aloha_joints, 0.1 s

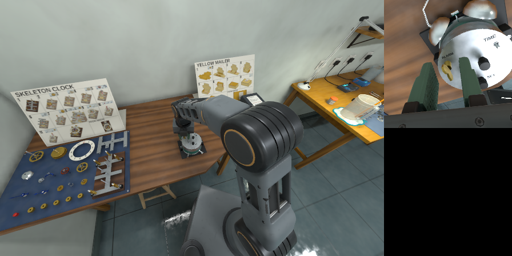R joints -48 24 103 0 53 -150, 361 336 99, 0 0 -100, 31 -95 0, 29. Torso joints 472. Base. Head 17 52. Camera 12 188 643, 59 18 -79, 29 -96 0
[-0.839, 0.413, 1.796, 0.003, 0.931, -2.618, 0.31, 0.472, 0.000, 0.000, 0.000, 0.298, 0.909]

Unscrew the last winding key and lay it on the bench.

[-0.839, 0.413, 1.796, 0.001, 0.930, -2.076, 0.31, 0.472, 0.000, 0.000, 0.000, 0.297, 0.909]
